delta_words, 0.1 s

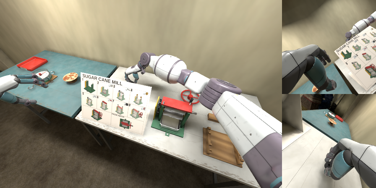R -74 603 674, -3 100 1, -94 -3 34, 20, tips 21 35 153, 35 75 155, 9 75 154. L -500 395 364, 29 85 45, -45 53 -72, 71, tips 21 -12 153, 34 -104 155, 9 -104 154. Base. Head 0 48. Camera 657, 0 74 67, 100 0 0

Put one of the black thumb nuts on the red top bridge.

R right 6 up 45 near 26 ccw 3 close 15t502522494i497487495m499492496 L right 0 open 1t500501500i500500500m500500500
